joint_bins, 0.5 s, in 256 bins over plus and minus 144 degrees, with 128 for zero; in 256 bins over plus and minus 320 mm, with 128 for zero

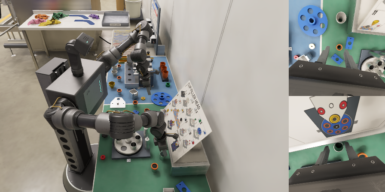R joints 109 11 -125 91 -51 5 -29, 609 -104 882, 24 8 -97, 34 -94 0, 50. L joints 133 38 -117 142 -70 8 21, 416 264 1009, 25 5 -97, 21 -98 1, 46. Torso joints 672. Base. Camera 648 -809 1869, -19 75 -64, 96 27 3

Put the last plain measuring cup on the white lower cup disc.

128 128 128 128 128 128 128 116 130 133 127 128 126 129 124 106 129 128 128 128
